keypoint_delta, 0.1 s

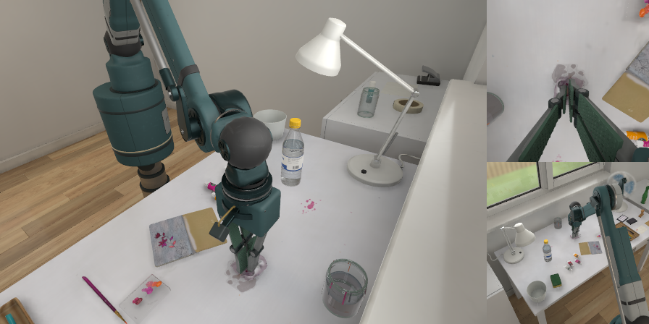R -6 519 376, -1 100 0, -80 -1 60, 4. Camera 542, -2 56 83, 100 4 0

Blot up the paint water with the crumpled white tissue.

R507501492505500497498500503
